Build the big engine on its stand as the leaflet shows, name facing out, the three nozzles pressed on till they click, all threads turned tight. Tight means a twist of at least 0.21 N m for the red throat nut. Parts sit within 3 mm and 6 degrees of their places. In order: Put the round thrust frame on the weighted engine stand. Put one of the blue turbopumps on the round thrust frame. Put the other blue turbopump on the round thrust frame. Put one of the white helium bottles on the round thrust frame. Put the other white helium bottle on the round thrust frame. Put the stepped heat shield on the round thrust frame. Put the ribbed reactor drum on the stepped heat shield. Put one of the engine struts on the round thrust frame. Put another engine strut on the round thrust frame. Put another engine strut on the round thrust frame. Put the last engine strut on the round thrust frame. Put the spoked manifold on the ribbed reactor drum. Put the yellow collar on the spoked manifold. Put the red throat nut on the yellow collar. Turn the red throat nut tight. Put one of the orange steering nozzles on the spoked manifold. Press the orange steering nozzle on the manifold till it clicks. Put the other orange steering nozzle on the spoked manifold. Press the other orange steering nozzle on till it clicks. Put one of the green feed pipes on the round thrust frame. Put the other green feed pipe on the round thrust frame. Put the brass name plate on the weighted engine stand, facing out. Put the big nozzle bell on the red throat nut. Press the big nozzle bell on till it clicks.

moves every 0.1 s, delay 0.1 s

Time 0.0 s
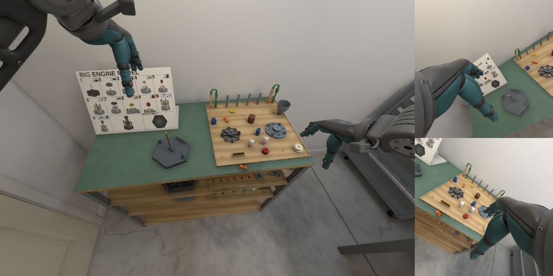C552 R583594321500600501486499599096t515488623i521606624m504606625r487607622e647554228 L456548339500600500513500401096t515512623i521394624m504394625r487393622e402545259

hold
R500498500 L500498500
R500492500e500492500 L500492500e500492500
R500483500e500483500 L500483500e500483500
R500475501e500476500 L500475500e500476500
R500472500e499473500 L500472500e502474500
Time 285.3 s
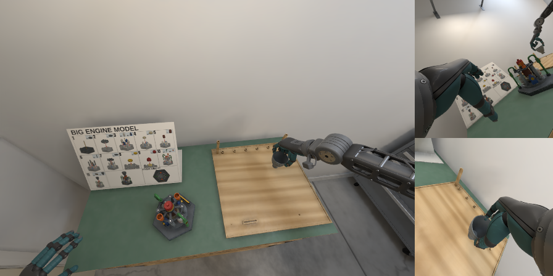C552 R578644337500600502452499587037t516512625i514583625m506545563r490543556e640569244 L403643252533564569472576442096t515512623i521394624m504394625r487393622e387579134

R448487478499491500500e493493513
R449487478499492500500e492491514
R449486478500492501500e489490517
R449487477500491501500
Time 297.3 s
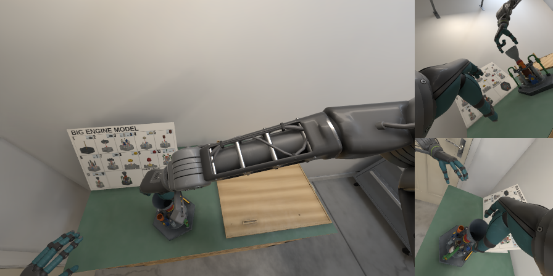C552 R467619287499600500403499523049t515503625i515590626m506544574r490540566e575537281 L403643252533564569472576442096t515512623i521394624m504394625r487393622e387579134

R500510500m500500501r500500501
Rm501500500
R500502500
hold
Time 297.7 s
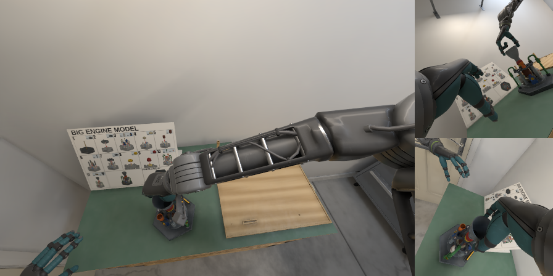C552 R467623287499600500403499524051t515502625i515592625m506544574r490540566e574539282 L403643252533565569472576442096t515512623i521394624m504394625r487393622e387579134

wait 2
Rt500503500i500495500
hold
Rt500503500i500495500
Rt500503500i500495500
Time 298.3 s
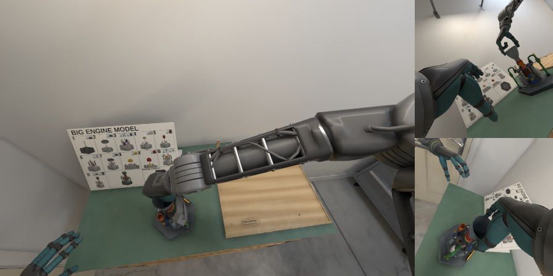C552 R467623287499600500403499524047t515504625i515588625m507544574r490540566e574539282 L403643252533564569472576442096t515512623i521394624m504394625r487393622e387579134

Rt500503500i500495500
Rt500503500i500495500
Rt500503500i499500500
Rt500503500
Rt500503500
Rt500503500
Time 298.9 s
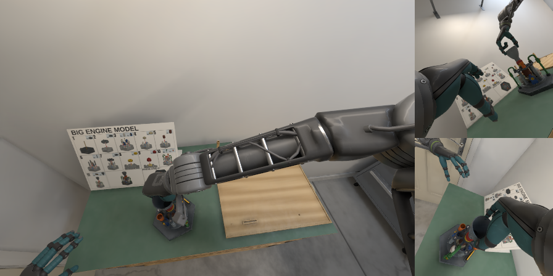C552 R467623287499600500403499524039t515510625i514585625m507544574r490540566e574539282 L403643252533564569472576442096t515512623i521394624m504394625r487393622e387579134

Rt500503500i501500500
Rt500503500
Rt500499500i500499500
Rt500504500i500493500m500500499r500500499
Rt501510499i501488499m500500497r500500497
Rt501514499i501485499
R500499500m500500497r500500497
R500498500t501515498i501485499m500500497r500500497
Rm500500497e499496498
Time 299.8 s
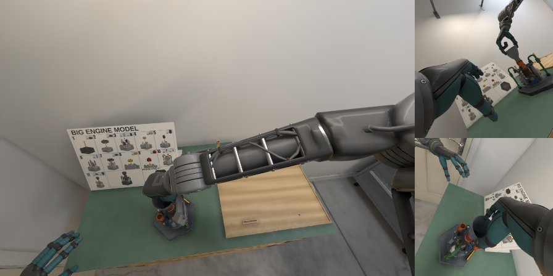C552 R467623287499600500403499524036t515512625i515583625m507544571r490540563e574539282 L403643252533564569472576442096t515512623i521394624m504394625r487393622e387579134

R500498500m500500497r500500497
Ri501484498m500500497
Rm500500497r500501497
hold
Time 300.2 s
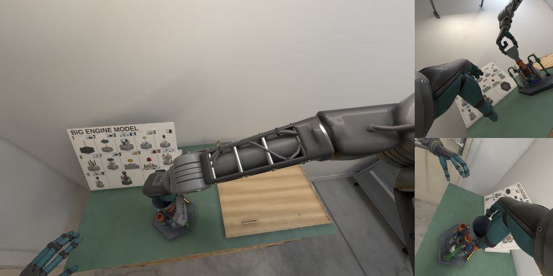C552 R467623287499600500403499523036t515513624i515583625m507544567r490540559e574538282 L403643252533564569472576442096t515512623i521394624m504394625r487393622e387579134

Rt501511499i501488499m500500498
R500499500t500504500i500496500m500500501r500499501
R500500500t500499500i500501500
Rt500497500i500503500
Rt500495500i500505500
R501500500t500482500i500516500m500500504r500500504
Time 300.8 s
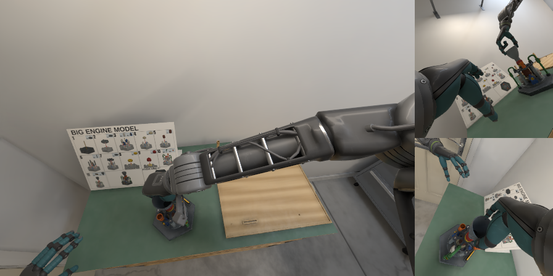C552 R467623287499600500403499524040t515510625i515586625m507544566r490540559e574538282 L403643252533564569472576442096t515512623i521394624m504394625r487393622e387579134

R501500500t500478498i500520498m500500506r500500505
R501497500t500484498i500513498m500500506r500500505
R501492500r500500503
R504483497m500500502r500500502
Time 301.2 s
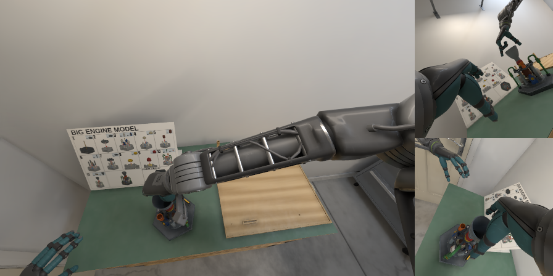C552 R467622287499600500403499524071t515488623i515605624m507544573r490540564e574538282 L403643252533564569472576442096t515512623i521394624m504394625r487393622e387579134

R508476492
R518472484r500500501
R526472477e530482484
R534474471e536481480
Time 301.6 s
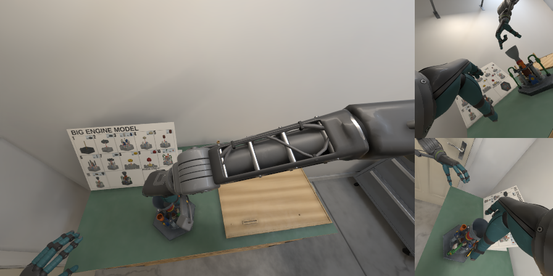C552 R472612283499600500403499524072t515487623i515605624m507544574r490540566e580534279 L403643252533564569472576442096t515512623i521394624m504394625r487393622e387579134

R537477468e539485478
R536480469e539491479
R531482472e535495481
R523487480e526497485
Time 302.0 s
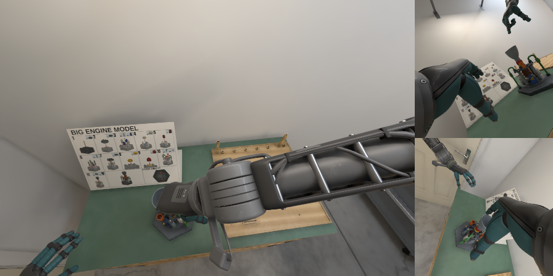C552 R486603270499600500403499524072t515487623i515605624m507544574r490540566e595528271 L403643252533564569472576442096t515512623i521394624m504394625r487393622e387579134

R515492487
R507497494
hold
hold
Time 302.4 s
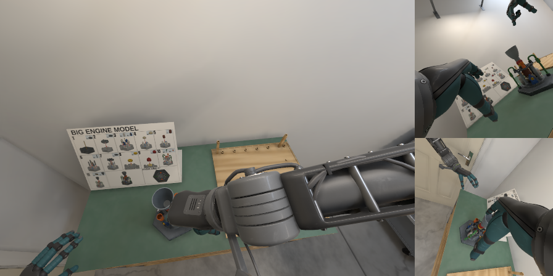C552 R492600266499600500403499524072t515487623i515605624m507544574r490540566e603527266 L403643252533564569472576442096t515512623i521394624m504394625r487393622e387579134

hold
hold
hold
hold
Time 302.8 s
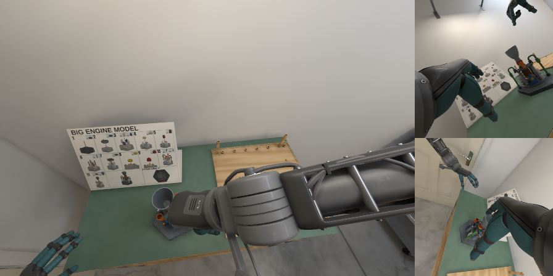C552 R491600266499600500403499524072t515487623i515605624m507544574r490540566e603527266 L403643252533564569472576442096t515512623i521394624m504394625r487393622e387579134

hold
hold
hold
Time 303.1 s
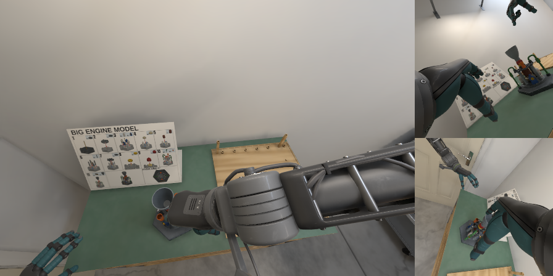C552 R491600266499600500403499524072t515487623i515605624m507544574r490540566e603527266 L403643252533564569472576442096t515512623i521394624m504394625r487393622e387579134

hold
hold
hold
hold
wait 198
done
